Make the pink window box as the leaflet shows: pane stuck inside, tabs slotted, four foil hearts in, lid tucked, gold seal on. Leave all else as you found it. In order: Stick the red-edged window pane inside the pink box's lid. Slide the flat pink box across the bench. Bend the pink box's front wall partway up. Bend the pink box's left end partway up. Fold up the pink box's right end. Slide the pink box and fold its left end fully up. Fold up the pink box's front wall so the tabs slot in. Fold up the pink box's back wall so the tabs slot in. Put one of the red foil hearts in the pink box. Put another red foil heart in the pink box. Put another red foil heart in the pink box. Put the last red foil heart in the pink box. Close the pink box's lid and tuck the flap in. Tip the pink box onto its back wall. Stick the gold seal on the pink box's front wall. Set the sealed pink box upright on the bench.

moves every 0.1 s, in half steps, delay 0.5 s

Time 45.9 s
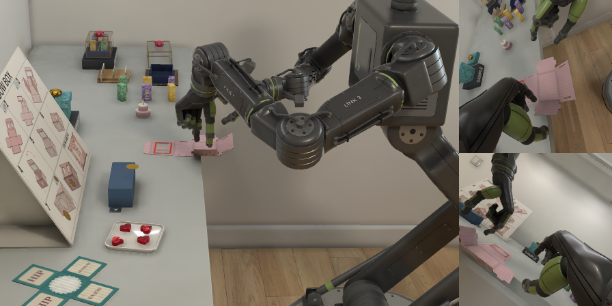C524 R502672708427565477438424480035t515513625i515581625m506544574r490540566l478539560e572668798 L491673664509598481543479412034t515486624i515420625m506456574r490459566l479460559e540643595

L503498500
hold
R501498498
hold
hold
R503524484500502500500 L503504500500502500500
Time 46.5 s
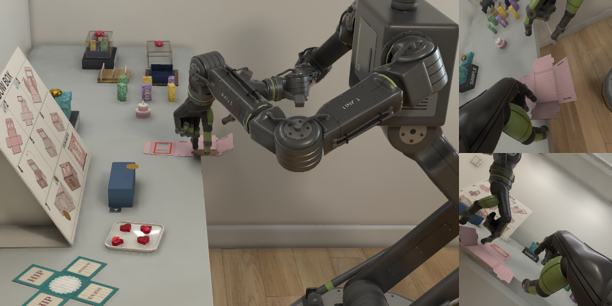C524 R502672708427565477438424480035t515513625i515581625m506544574r490540566l478539560e572668798 L490678665509598481542479412034t515486624i515420625m506456574r490459566l479460559e540645597

R505548470500504500500 L504510501500504500500
R499552467 L507514501500506500500
R490540472500502500500 L506512500
R472522478500502500500e481514473 L503508500500502500500
R459502486e470502479 L503504500
R468480493e473494492
R490466499
R501460496
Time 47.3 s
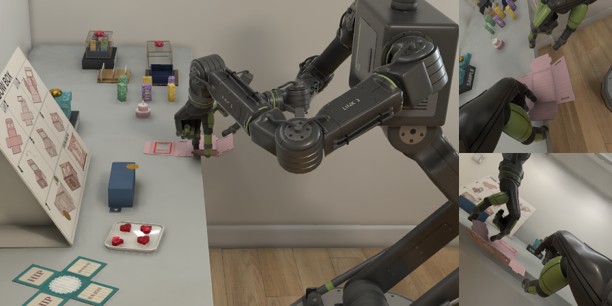C524 R502680703427565478438424482035t515513625i515581625m506544574r490540566l478539560e573675792 L491681666509598481539479411034t515486624i515420625m506456574r490459566l479460559e540646597

R502460489 Li500498501
R502464480
R501468474t500501499 Li500497501
R502476470
R502484470
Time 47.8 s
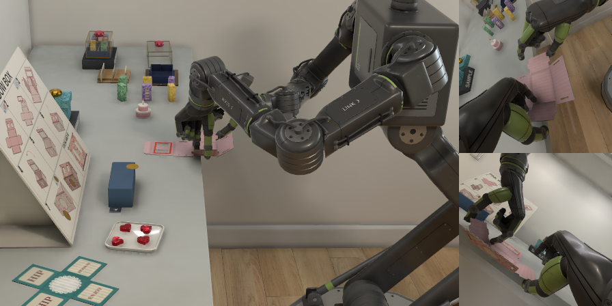C524 R495680700427565479438424482035t515513625i515581625m506544574r490540566l478539560e568676787 L491681666508598481539480410033t515486624i515421625m506456574r490459566l479460559e541647597

R494494476499506502500t500501500 Li501496500
R487500481499510502500e485512463
R492506479500508500500
R497508476
R501510477 L504504498i500496500
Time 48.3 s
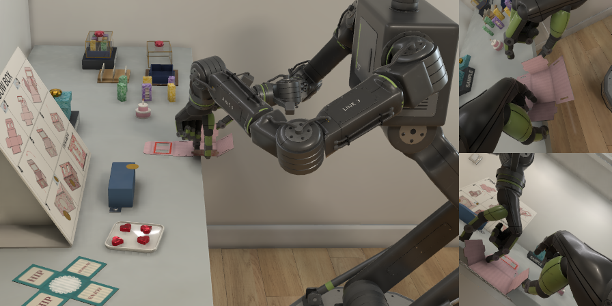C524 R495672694427565479438424482034t515513624i515581625m506544574r490540566l478539560e563677782 L491681666508598481539480410033t515486624i515421626m506456574r490459566l479460559e541647597

R503512481
R503512487t501500501
R502512491 Li500496500
R501512493t501499501
R502514494t501499500
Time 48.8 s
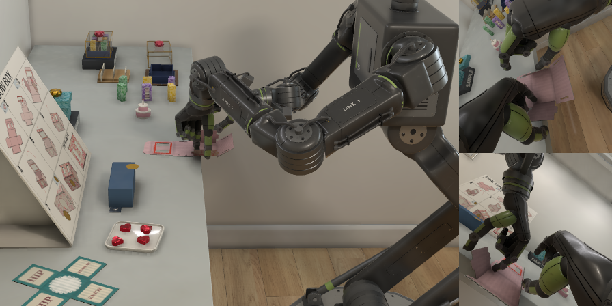C524 R493672688425564483437424486034t515514624i515581625m506544574r490540566l478539560e560680773 L491681666508598481539480410033t515486624i515421626m506456574r490459566l479460559e541647597

R503508497
hold
R500490506
R499480510t501497500
R500476516t500498500
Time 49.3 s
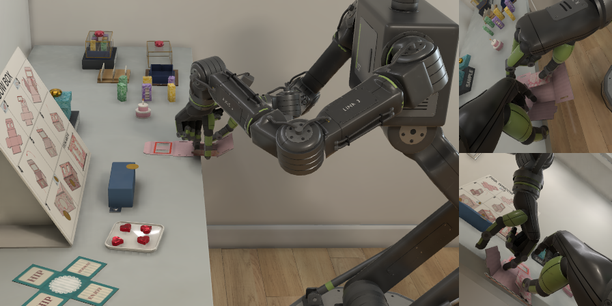C524 R493676685425564483437423485034t515514625i515581625m506544574r490540566l478539560e561682769 L491681666508598481539480410033t515486624i515420625m506456574r490459566l479460559e541647597

R501478517t499499500
R501482520t499500500e494488519
R501488520
R500492518
R501494517
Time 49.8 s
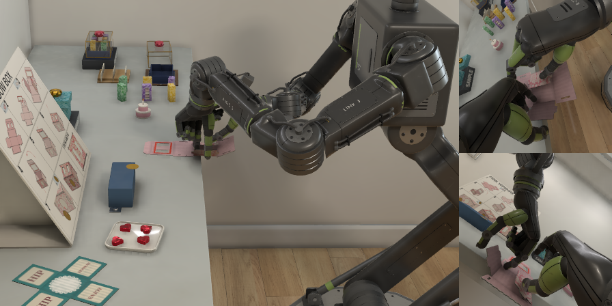C524 R493675685425564483437423485034t516514625i515581625m506544574r490540566l478539560e561682770 L491681666508598481539480410034t515486624i515420625m506456574r490459566l479460559e541647597

R502496515
R501496514 Li499496500
R501498514
R502500513
R501502511
